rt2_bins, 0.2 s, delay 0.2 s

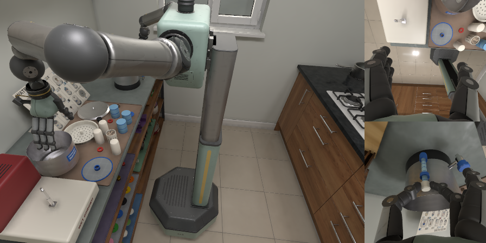R 489 -637 994, 27 34 -90, -75 67 3, 12, tips 0 -16 144, 23 78 145, 0 14 145, -23 86 142. L 434 400 1221, 0 0 -100, 0 -100 0, 126, tips 0 76 145, 23 -74 147, 0 -74 147, -23 -74 147. Base. Camera -31 862 1723, 7 -75 -66, -99 -12 3

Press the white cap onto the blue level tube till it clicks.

0 128 127 132 128 128 128 255 128 128 128 128 128 128 128 128 128 128 128 128 128 128 128 128 128 128 0 128 128 128 128 128 128 128 128 128 128 128 128 128 128 128
